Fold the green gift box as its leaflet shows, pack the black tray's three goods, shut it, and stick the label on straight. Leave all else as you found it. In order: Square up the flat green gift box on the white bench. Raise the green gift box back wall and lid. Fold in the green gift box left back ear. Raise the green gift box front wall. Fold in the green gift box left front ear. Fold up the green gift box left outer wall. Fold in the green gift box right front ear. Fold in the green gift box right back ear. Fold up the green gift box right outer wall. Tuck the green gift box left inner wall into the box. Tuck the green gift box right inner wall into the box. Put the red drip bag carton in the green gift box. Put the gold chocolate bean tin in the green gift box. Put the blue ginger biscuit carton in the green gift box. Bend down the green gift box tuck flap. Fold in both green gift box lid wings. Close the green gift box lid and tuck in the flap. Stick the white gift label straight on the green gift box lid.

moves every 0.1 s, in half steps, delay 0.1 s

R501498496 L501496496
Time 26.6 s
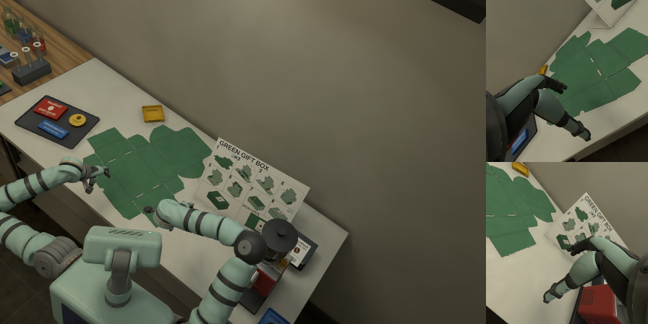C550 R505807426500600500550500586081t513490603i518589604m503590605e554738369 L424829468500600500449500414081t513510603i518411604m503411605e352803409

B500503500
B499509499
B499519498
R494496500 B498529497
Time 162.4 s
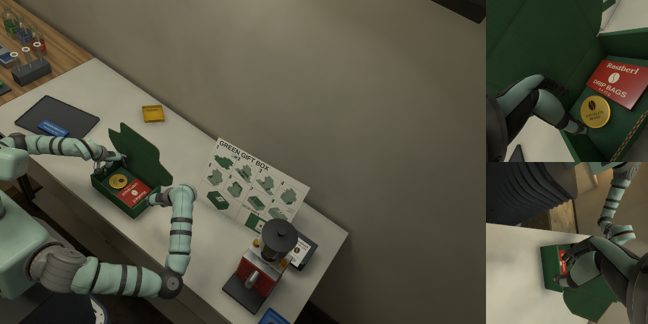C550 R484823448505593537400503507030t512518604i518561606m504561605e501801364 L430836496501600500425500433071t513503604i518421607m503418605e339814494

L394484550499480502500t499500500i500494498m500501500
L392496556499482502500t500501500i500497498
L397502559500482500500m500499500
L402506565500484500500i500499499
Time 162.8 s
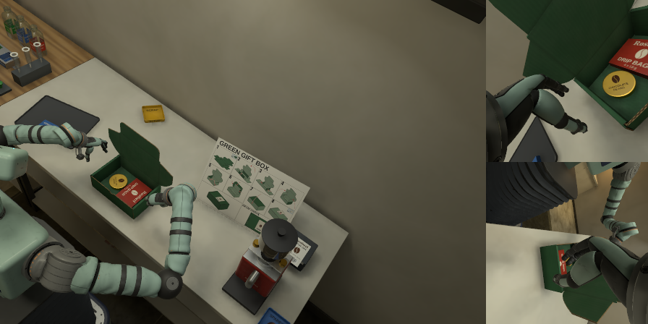C550 R483823448505593537400503507030t512518604i518561606m504561605e501801364 L407833508501600500435500424070t513502605i518419607m504420605e318811494

L405510568499486502500i500498499
L408512571499488502500i500497498
L410514573502490501500t500497500i500494498m500501500
L411516574502490501500t500489501i500498500m500503500
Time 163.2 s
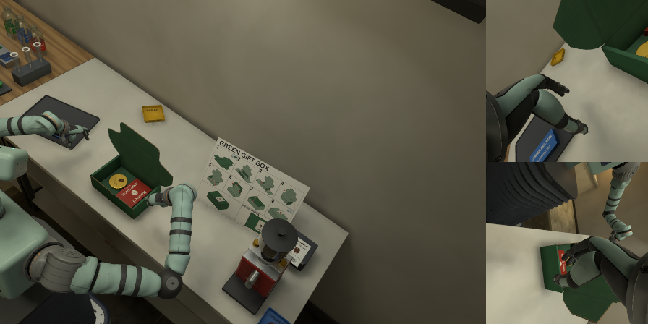C550 R483823448505593537400503507030t512518604i518561606m504561605e501801364 L390835521501600499442500418070t513502605i517421607m504419605e304808491

L411516574500490500500t500482501i500504501m500506500e451490475
L411516574500490500500t500503500i500498499m500499500e461494478
L413516575501490502500t500509499i500498498
L419516568501490502500i501495498
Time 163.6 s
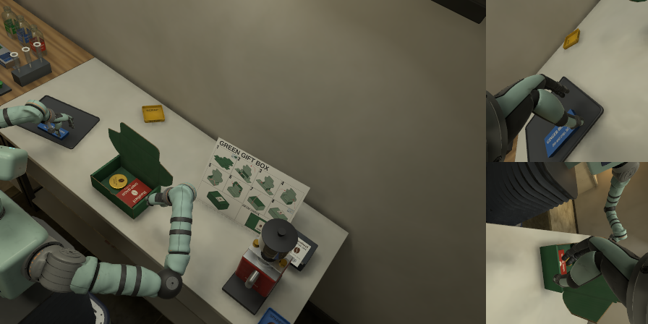C550 R483823448505593537400503507030t512518604i518561606m504561605e501801364 L368840540501600499449500414060t513494606i517422607m504422605e289804485

L428512560502490501500i501495498
L445508546502492501500
L459504532i500496498
L479502515502498501500i500496498
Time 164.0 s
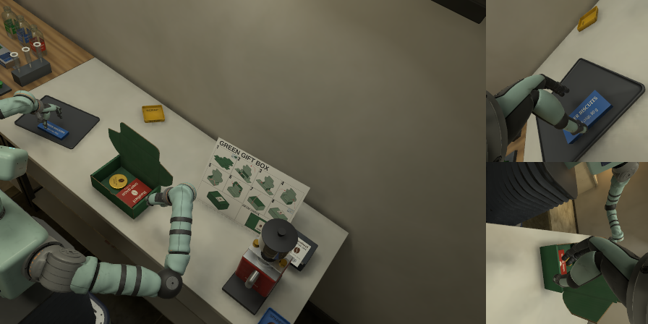C550 R483823448505593537400503507030t512518604i518561606m504561605e501801364 L353843553500600500454500411070t513502605i518420607m504419605e286803483

Li500496498
Li500496498
hold
L501496498
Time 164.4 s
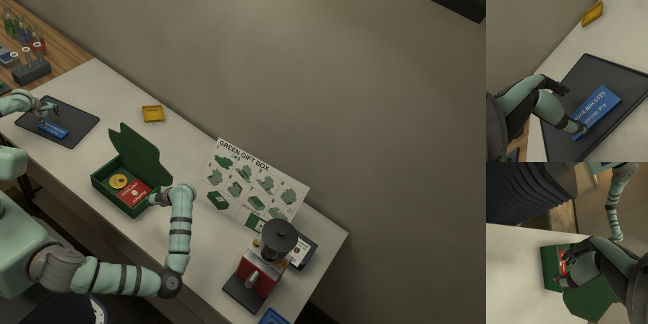C550 R483823448505593537400503507030t512518604i518561606m504561605e501801364 L352843554500600500455500411070t513502604i518420607m504419605e286803483

Li500497498
L501506498i500497498
L501522496500498500500i500497498
L502536494500496500500i500496498
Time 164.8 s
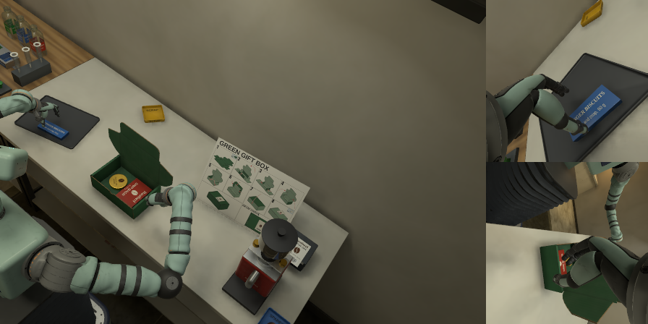C550 R483823448505593537400503507030t512518604i518561606m504561605e501801364 L352846554500600500455500410070t513502604i517420607m504419605e287804483

L502542494500496500500i500496498
L501540496
L501534498
L499526498
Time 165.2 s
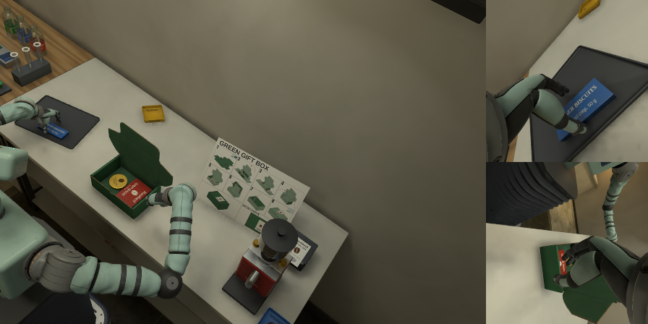C550 R483823448505593537400503507030t512518604i518561606m504561605e501801364 L352855553500600500457500410070t513502604i517420607m504419605e288809481

L499518496
L499512496
hold
hold
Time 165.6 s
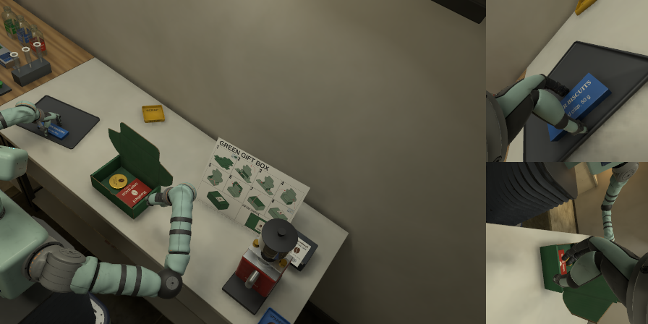C550 R483823448505593537400503507030t512518604i518561606m504561605e501801364 L352858553500600500457500410070t513502605i517420607m504419605e289811481

Lt500501500
hold
hold
Lt500502500
L501496498
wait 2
Lt500500499i500495498m500503500
Lt500497499i500497498m500505500
Li501498498m500505500
Lt500495500i501498499m500505500
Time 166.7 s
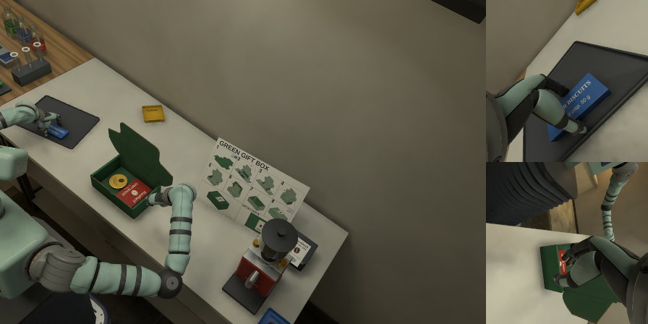C550 R483823448505593537400503507030t512518604i518561606m504561605e501801364 L352858553500600500457500410067t513500604i517419607m504422605e289811481

Lt500493500m500505500
Lt500493500i500502499m500505500
Lt500494500m500505500
Lt500494500i500504499m500505500
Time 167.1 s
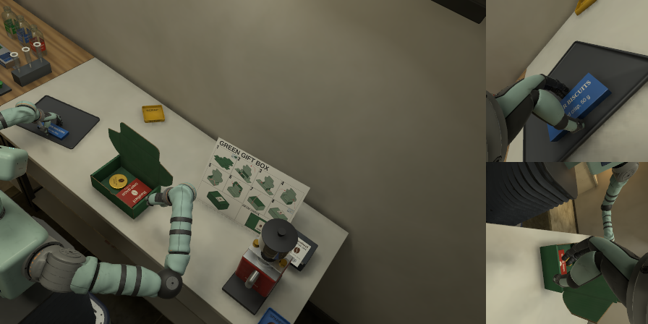C550 R483823448505593537400503507030t512518604i518561606m504561605e501801364 L352858553500600500457500410057t513494604i518420606m504428605e289811481

Lt500495500i500505500m500505500
Lt500500501i500506500m500505500
Lt500501500i500507500m500499500
Li500506500m500499500
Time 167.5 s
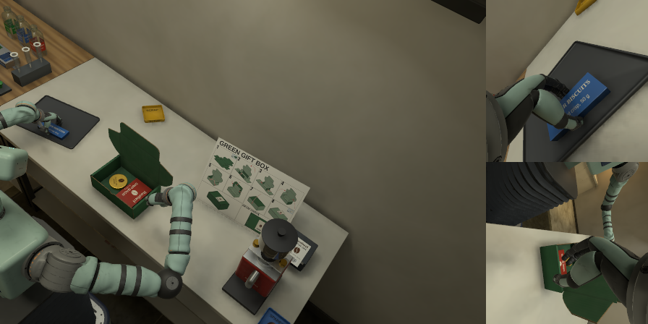C550 R483823448505593537400503507030t512518604i518561606m504561605e501801364 L352858553500600500457500410051t513492605i518426605m504432605e289811481

Lt500501500i500506500
Li500506500
Li500505500
Lt500497500i500501500m500501500
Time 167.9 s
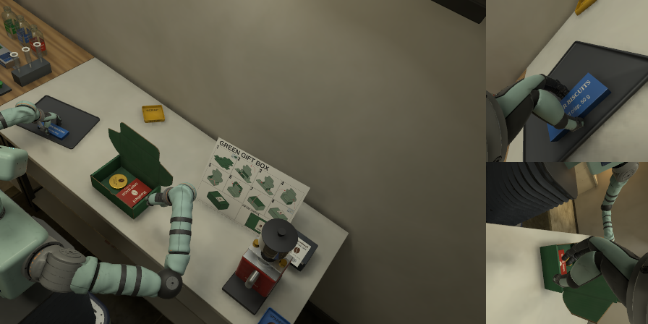C550 R483823448505593537400503507030t512518604i518561606m504561605e501801364 L352858553500600500457500410050t513494605i518433605m504431605e289811481

Lt500492500i500502500m500502500
Lt501488499i500504499m500504499
Lt501488499i500506499
Lt501489499i500508499m500504499
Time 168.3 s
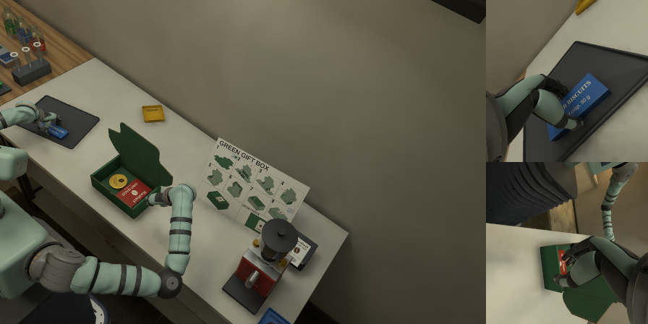C550 R483823448505593537400503507030t512518604i518561606m504561605e501801364 L352858553500600500457500410045t513490604i518433605m504433605e289811481

Lt500489499i499509499m500505499
hold
Lm500504500
L499492498
L499472498
L501448496
L510424488
